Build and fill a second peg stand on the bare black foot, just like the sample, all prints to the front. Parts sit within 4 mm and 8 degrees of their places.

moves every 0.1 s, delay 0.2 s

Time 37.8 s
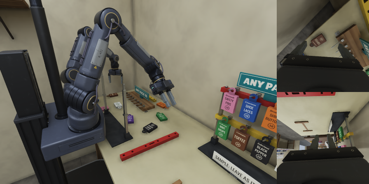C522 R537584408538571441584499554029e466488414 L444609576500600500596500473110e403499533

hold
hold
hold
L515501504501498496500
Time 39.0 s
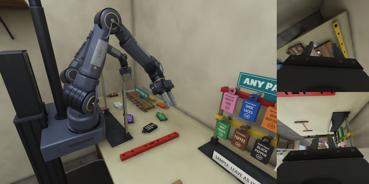C522 R538584408538571441584499554029e466488414 L480609591515599502599485506054e419514540

L548506478498482503500
L543509471498483505500
L538513468498485505500
L534521467498486505500
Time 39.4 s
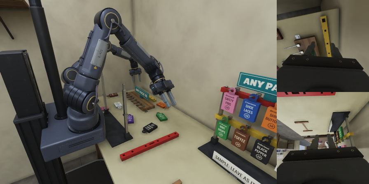C522 R538584408538571441584499554029e466488414 L498612582509600502595491529054e437523534

L528529468498487505500
L518531478499490504500
L507527489499494503500
L501516495499497501500
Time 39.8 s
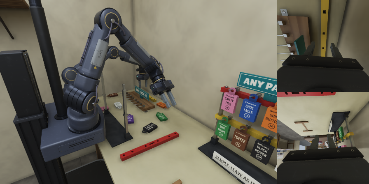C522 R538584408538571441584499554029e466488414 L510625569501600501588499548054e449535528

L500505498500499500500
hold
L499499500
hold
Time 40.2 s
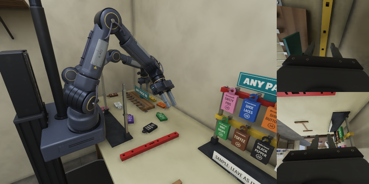C522 R538584408538571441584499554029e466488414 L510628569500600500587500549054e451538528

hold
hold
L498499500
hold
hold
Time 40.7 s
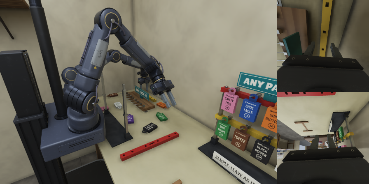C522 R538584408538571441584499554029e466488414 L510628569500600500587500549054e450538528

hold
L499510499
L499520499
L499524499
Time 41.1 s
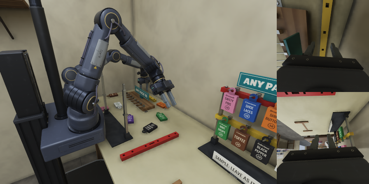C522 R538584408538571441584499554029e466488414 L510629569500600500587500549054e451539528

L499520500
L499511500
L499503499
hold
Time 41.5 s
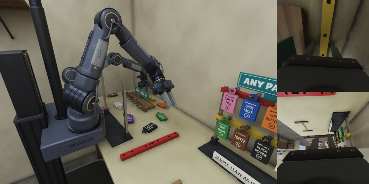C522 R538584408538571441584499554029e466488414 L510638569500600500587500549054e452545529

L499499499500500500460
L499499500500500500460
L499499500500500500460
hold
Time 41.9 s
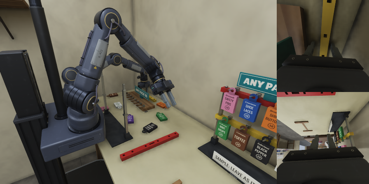C522 R538584408538571441584499554029e466488414 L510638569500600500587500549054e452545529

L499499499500500500460
L499499499500500500464
hold
hold
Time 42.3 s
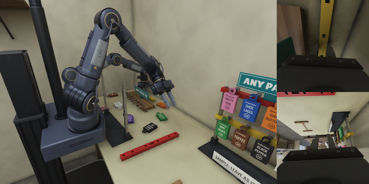C522 R538584408538571441584499554029e466488414 L510638569500600500587500549025e452545529

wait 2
R506499488 L500486499500500499500
R514499475 L499471497501499499500
R519500465 L499458491502498498500
R522500459 L498452485503498497500
R523499457 L498451479503498497500
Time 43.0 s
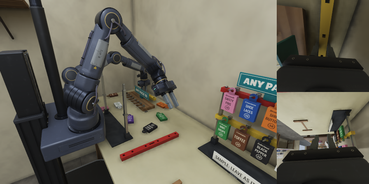C522 R542584401538571441584500554029e468488410 L510630568501600501587499550025e450535527

R524498456 L498452474503498497500
R524499458 L499456471502498498500
R523499460 L500457470502498498500
R519499466 L501458468502498498500
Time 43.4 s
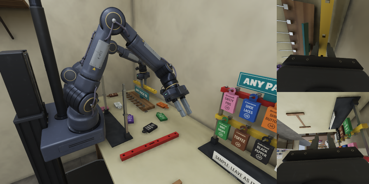C522 R553584380538572441584500553029e473490404 L509607557506600506585492553025e444515518

R514499474 L503459465502498498500
R506499487 L503462465
R501499496 L504462465500499500500
L506462463
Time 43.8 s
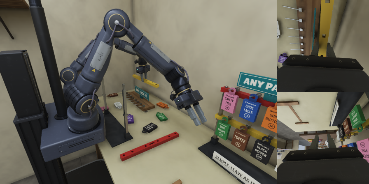C522 R560584369538572441584500554029e477492401 L510592544509599509583488555025e438503507

L506464462499499500500
L506465461499499501500
L505465459498500502500e498495487
L504466459497501503500
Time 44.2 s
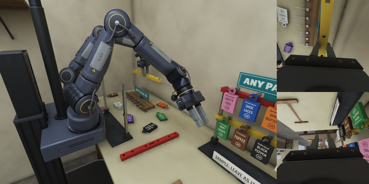C522 R560584368538571441584500554029e477492401 L513574526508599508582489556025e435498499

L502465460497501503500
L501465460497501503500
L500465462496502503500
L499470469496502503500
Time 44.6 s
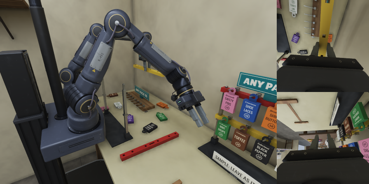C522 R560584368538571441584499554029e477492401 L514559508504600504583494555025e434496493

L499477477497501503500
L499488488
hold
L498499500
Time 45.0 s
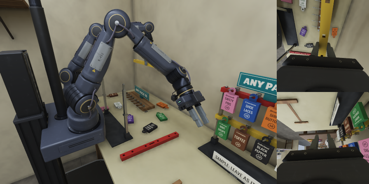C522 R560584368538571441584499554029e477492401 L514549497500600500584500554025e436497489

hold
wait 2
R498498501
R498498502
hold
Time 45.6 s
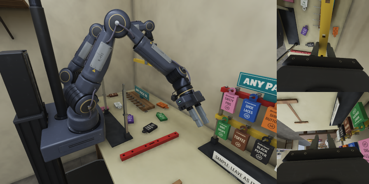C522 R560584368538571441584499554029e477492401 L514549497500600500584500554025e436497489

hold
hold
B497500500
B486500500
B472500500
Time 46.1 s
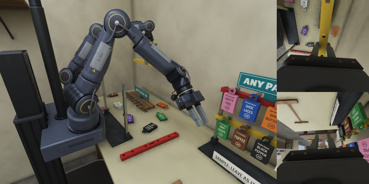C522 R560584369538571441584500554029e477491400 L514549497500600500584500554025e436497489

B459500500
R496498499 B449501499
B444501499
B441500500
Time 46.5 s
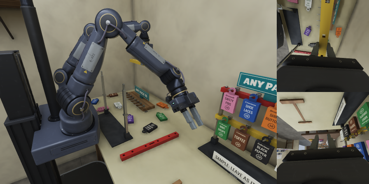C522 R547584362538571441584499554029e462491392 L502549490500600500584500554025e421496481

B442500500
B449500500
B459500500
B472500500
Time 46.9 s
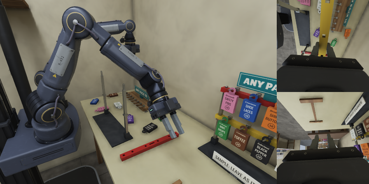C522 R523584348538571441584499554029e441491381 L478549477500600500584500554025e400497470

B486501499
hold
hold
hold
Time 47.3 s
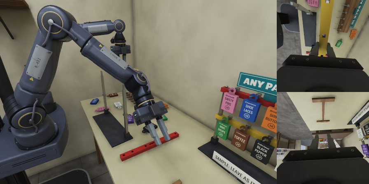C522 R516584345538571441584499554029e434492377 L471549474500600500585500553025e394497466

hold
hold
hold
hold
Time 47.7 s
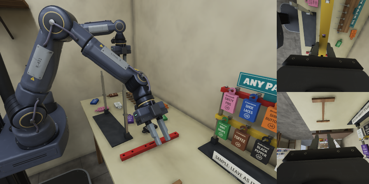C522 R516584345538571441585499553029e434491377 L471549474500600500584500554025e393497466

L502498503500500499500
L505497505
L500499502
L494501498
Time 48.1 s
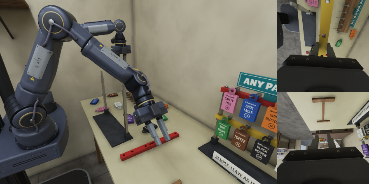C522 R516584345538571441585499553029e434491377 L473549474501600500584499554025e395498466

L493500498500500500500
hold
hold
L499499500
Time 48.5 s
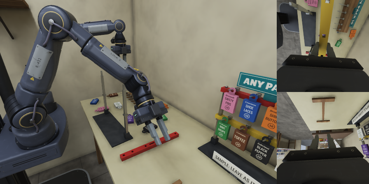C522 R516584345538571441585499553029e434491377 L471549474500600500584500554025e393497466

L498499498
L493499490
L487499480
L483498472
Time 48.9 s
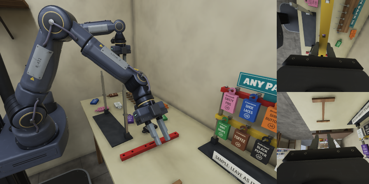C522 R517584345538571441585500553029e434491377 L471549473500600500584500554025e392496466

L481499470
L481499470500500501500
L482499471
L484500475
